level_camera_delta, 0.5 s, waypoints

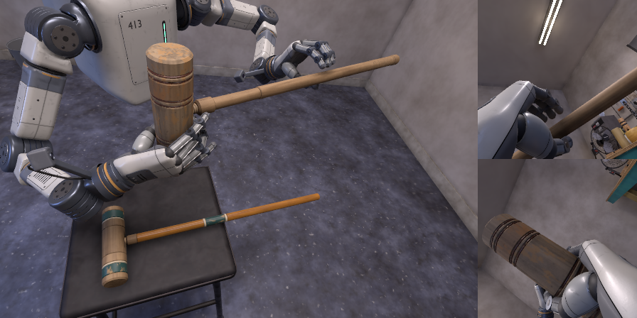R -65 279 347, 38 -32 87, 86 -22 -46, 35, tips 15 26 123, 20 94 127, 4 58 125, -12 74 122, -29 103 103. L 209 259 516, 55 4 -83, -2 100 3, 36, tips 15 -21 125, 21 -72 126, 4 -73 125, -12 -73 122, -27 -75 110. Camera 1245, 9 73 68, 99 -12 0

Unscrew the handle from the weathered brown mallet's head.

R500499500500500499485t499518495i500493501m501491496r500500500l500500500 L502506498473500484499t500500500i500499500m500500500r500500500l500500500
